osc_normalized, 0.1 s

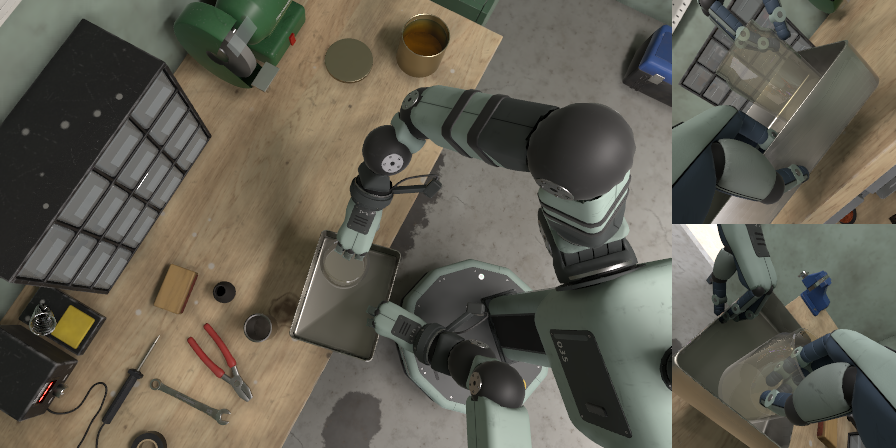R 390 -293 187, 5 7 -100, 62 78 8, 2, tips 12 31 104, 18 47 105, 3 43 105, -11 44 102. L 377 -175 122, 17 -19 -97, -70 67 -25, 0, tips 14 -30 104, 18 -41 105, 4 -40 103, -11 -37 102. Camera 474 -184 965, -7 -19 -98, -96 27 2

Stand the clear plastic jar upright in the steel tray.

[0.002, 0.001, -0.001, 0.000, 0.000, 0.000, 0.93, 0.000, -0.007, 0.000, 0.000, 0.007, 0.000, 0.000, 0.007, 0.000, 0.000, 0.007, 0.000, 0.000, 0.000, 0.000, 0.000, 0.000, 0.000, 1.00, 0.000, 0.000, 0.000, 0.000, 0.000, 0.000, 0.000, 0.000, 0.000, 0.000, 0.000, 0.000]
